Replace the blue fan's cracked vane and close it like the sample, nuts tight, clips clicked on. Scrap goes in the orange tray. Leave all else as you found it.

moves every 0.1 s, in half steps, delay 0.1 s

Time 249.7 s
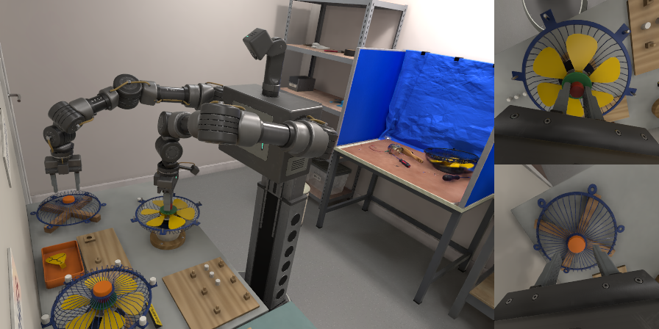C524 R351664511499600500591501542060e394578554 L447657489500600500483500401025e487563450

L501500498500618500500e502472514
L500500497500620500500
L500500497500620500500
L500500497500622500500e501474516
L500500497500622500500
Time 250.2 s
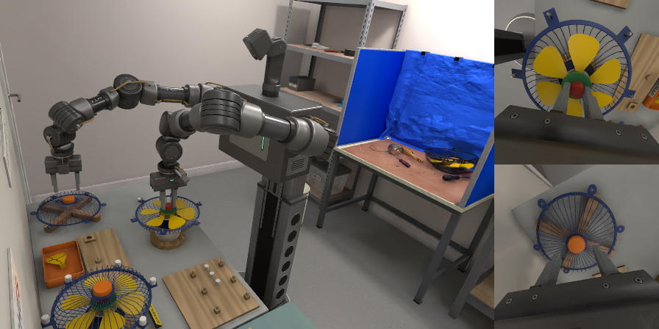C524 R351664512499600500591501542060e394578554 L448657489500600500406500465025e488557453

L500500497500622500500e500470523
L500500497500620500500
L500500497500618500500
L498500499500620500500
L498500499500620500500e499490512
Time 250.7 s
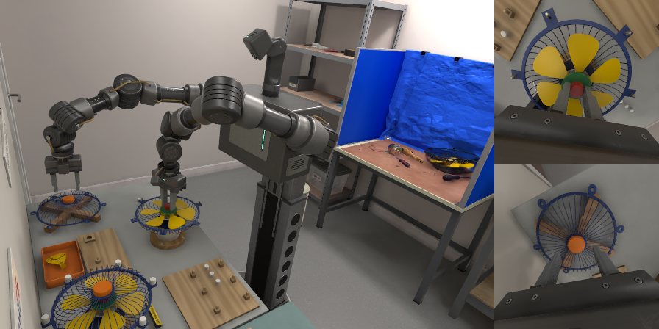C524 R351664512499600500591501542060e394578554 L448657489500600501424500565025e488550458

L498500499499622502500e499496504
L498500499499620502500e499500502
L498500499500620500500e500496503
L498500499500620500500e500500500
L498500499499622502500e499500502
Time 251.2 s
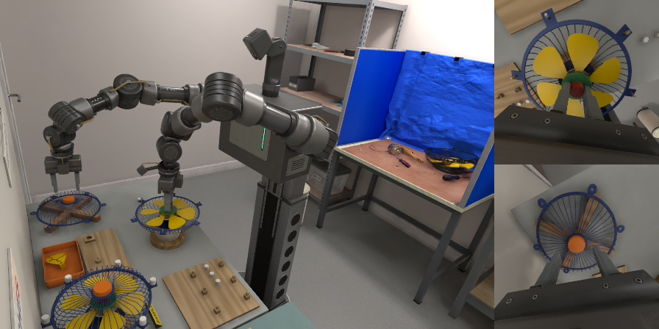C524 R351664511499600500591501542060e394578554 L448657489501600500530500595025e488550459

R500500500 L498500499500620500500e500502497
L498500499500620500500
L498500499502620501500e500500500
L498500499502622501500e501500498
L498500499500620500500e501504496
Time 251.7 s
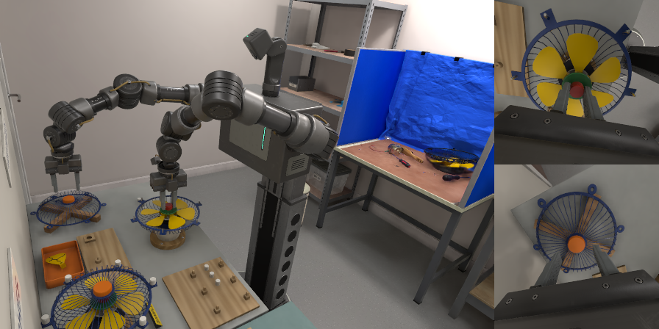C524 R351664512499600500591501542060e394578554 L448657489500600500598500521025e488550459

L498500499500612500500
L500500500500574500500
hold
L500500500500506500500
hold
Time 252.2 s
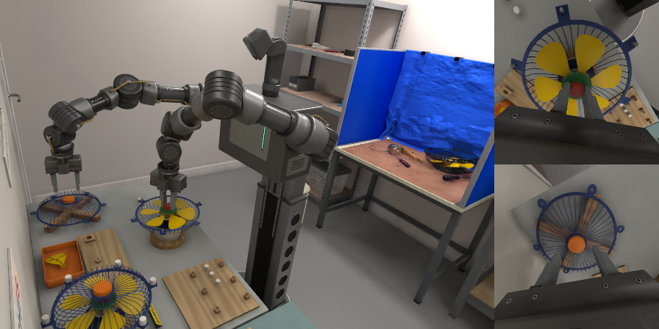C524 R351664511499600500591501542060e394578554 L448657489500600500595500468025e488549460

hold
L500500500500498500510
L500500500500488500508
L500500500500448500500
L500500500500408500500
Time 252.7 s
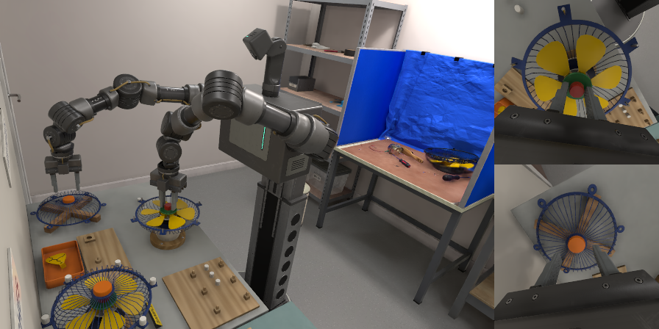C524 R351664511499600500591501542060e394578554 L447657489500600500598500481033e488550459

L500500500500386500500
L500500500500380500500
L500500500500378500500
L500500500500380500500
L500500500500380500500e499520489
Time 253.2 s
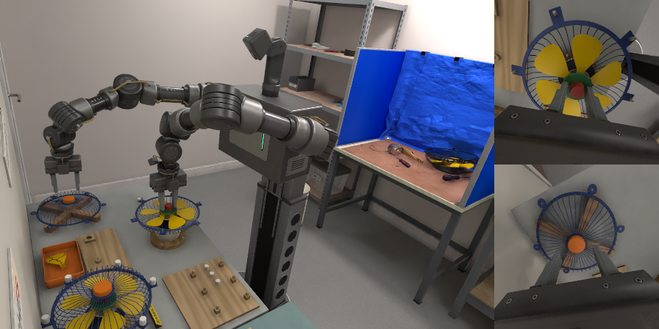C524 R351664511499600500591501542060e394578554 L447657489500600500566500575033e488557453

L500500500498380499500
L500500500498378499500
L502500501500378500500
L501500498500380500500
L501500498500380500500
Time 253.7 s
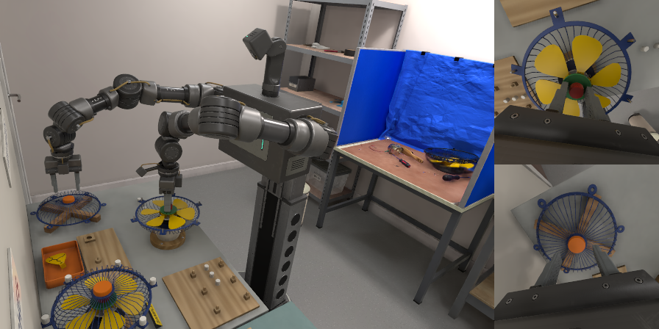C524 R351664511499600500591501542060e394578554 L447657489500600500457500590033e488563450

L500500500500378500500e498516496
L500500503500380500500e500500500
L502500501498378499500
L502498501498380499500e499500502
L500500500500380500500e499494504
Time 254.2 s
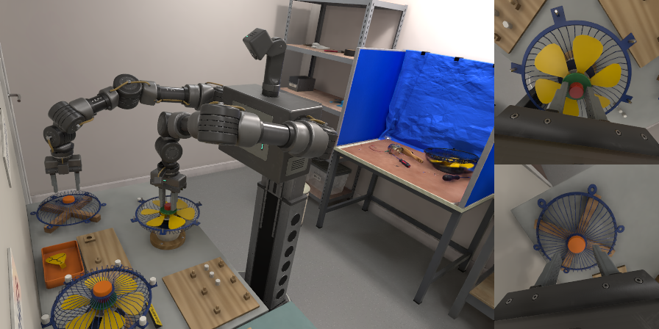C524 R351664511499600500591501542060e394578554 L447657489500600500400500506033e487566449

L500500500500380500500
L500500500500380500500e500500500
L500500500500378500500
L500498500500378500500e500494503
L502500501500380500500e500494503
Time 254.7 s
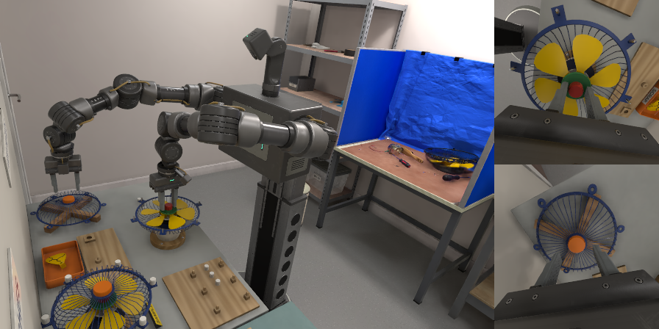C524 R351665511499600500591501542060e394578554 L447657489500600500446500416033e487566449

L501498498500380500500
L501500498500386500467e500514493
L500500500500428500500
L500500500
L500500500500500500500
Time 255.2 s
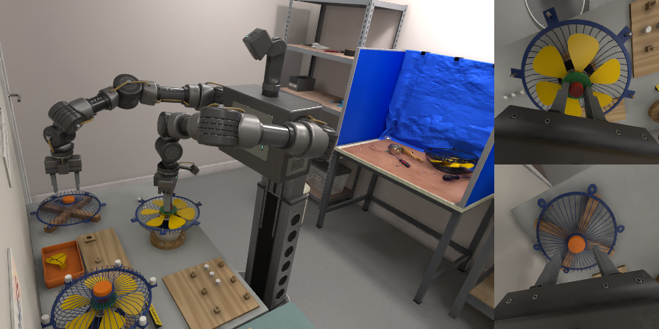C524 R351664511499600500591501542060e394578554 L447657489500600500506500400025e487567448

L501500498500512500500e500490503
L501500498500550500500
L500500500500592500500
L501500498500616500500
L501500498500620500500e501470516
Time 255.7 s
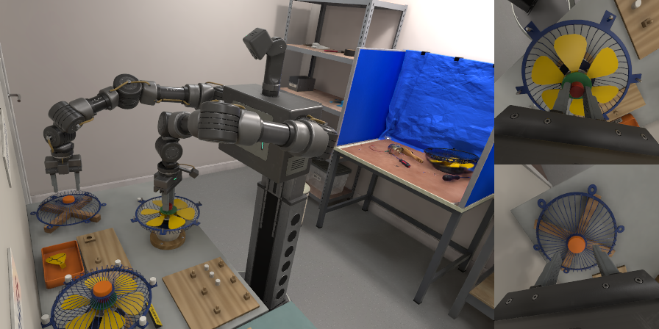C524 R351664512499600500591501542060e394578554 L447657489500600500445500416025e487563450

L501500498500620500500
L500500497500622500500
L500500497500622500500
L500500497500620500500e501472518
L500500497500620500500
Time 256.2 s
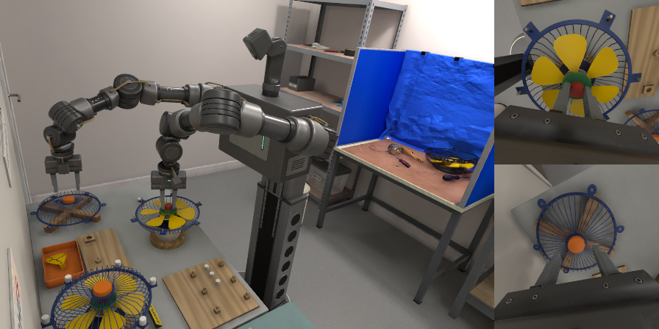C524 R351664512499600500591501542060e394578554 L448657489500600500400500496025e488557453

L500500497500622500500
L500500497500620500500e499474522
L498500499500622500500
L498500499500622500500
L498500499500622500500e500494507
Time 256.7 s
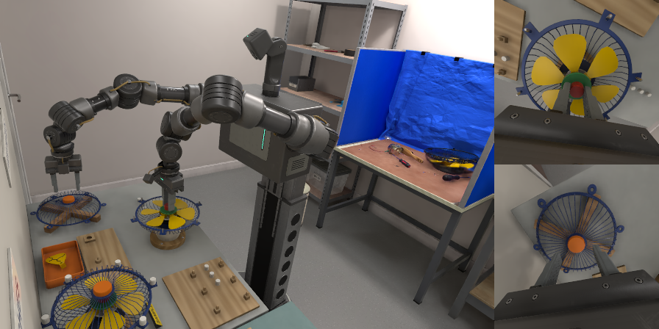C524 R351664512499600500591501542060e394578554 L448658489501600500458500591025e488550458

L498500499499620502500
L498500499499620502500e500500500
L498500499500620500500e500500500
L498500499500620500500e500502497
L498500499500622500500e500500500
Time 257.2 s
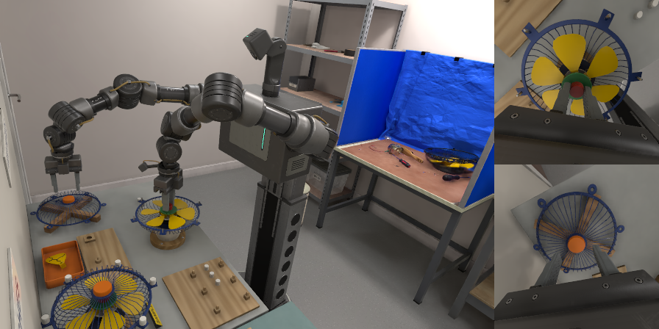C524 R351664511499600500591501542060e394578554 L448658489501600500549500587025e488550458

L498500499502622501500e500500500
L497500500502620501500e500500500
L497500500500620500500e500500500
L497500500500620500500e500502500
L498500499500614500500e501500498
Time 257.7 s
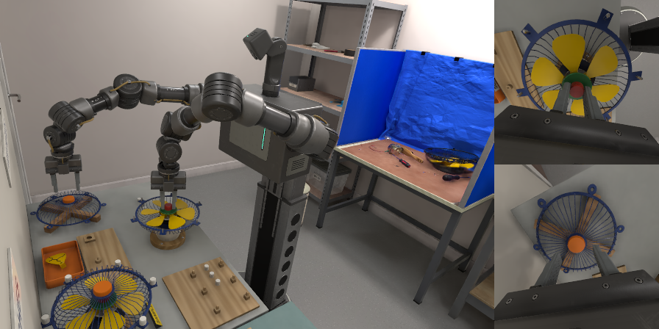C524 R351664511499600500591501542060e394578554 L448658489500600500600500500025e488550458

L500500500500572500500
L500500500500528500500
L500500500500506500500
hold
hold
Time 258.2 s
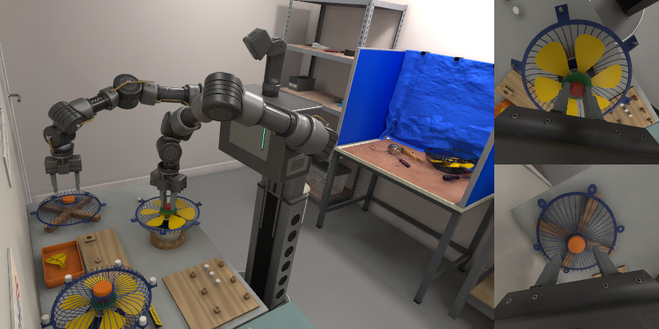C524 R351664511499600500591501542060e394578554 L448658489500600500595500468025e488550459

L500500500500498500510
L500500500500488500508
L500500500500450500500
L500500500500408500500
L500500500500384500500
L500500500500380500500
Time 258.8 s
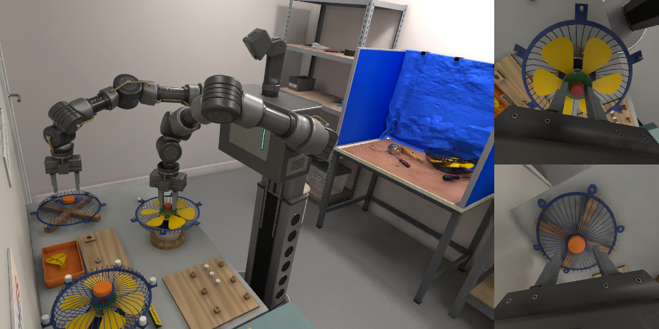C524 R351664511499600500591501542060e394578554 L447658489500600500598500521033e488554456

L500500500500380500500
L500500500500378500500
L502500501500378500500
L502500501500380500500e500522487
L501500498500380500500
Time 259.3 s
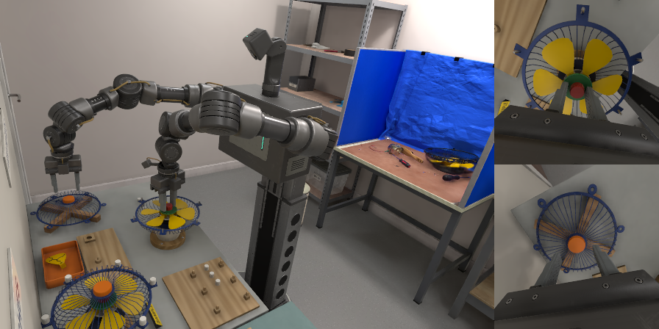C524 R351664511499600500591501542060e394578554 L447658489500600500539500592033e488561451

L500500500500380500500
L500500500500380500500
L500500500498380499500e498522493
L500500500498380499500e499500502
L502500501500378500500
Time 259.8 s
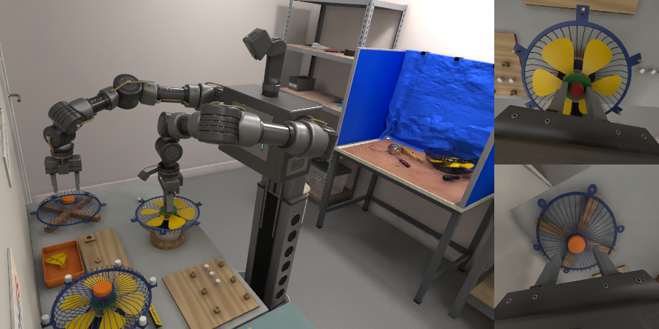C524 R351664511499600500591501542060e394578554 L447658489500600500439500579033e487565449

L502500501500380500500e500492503
L500500500500378500500
L498498499500380500500e500502500
L502500501500378500500e500500500
L500500500500378500500e500498500
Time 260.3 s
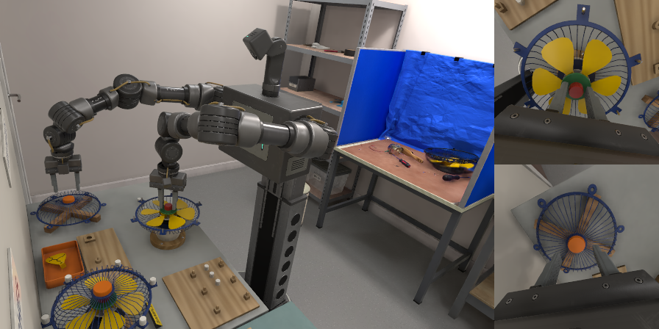C524 R351665511500600500591501542060e394578554 L447658489500600500403500475033e487566449

L502500501500378500500e500492503
L500500500500380500500
L500500500500380500500e499502502
L501500498500378500500e500498500
L501500498500388500467
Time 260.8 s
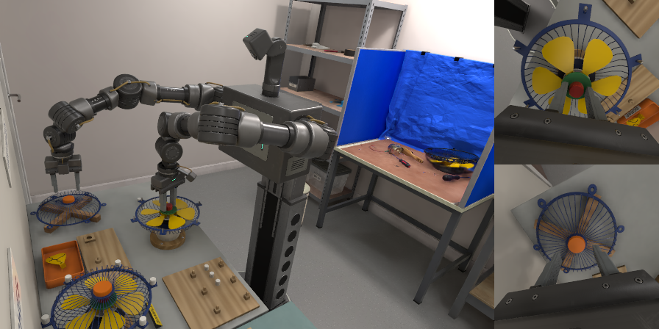C524 R351664511500600500591501542060e394578554 L447658489500600500475500403033e487565449

L502500501500430500500
hold
L500498500500498500500
L500498500500512500500
L500498500500550500500e501484506
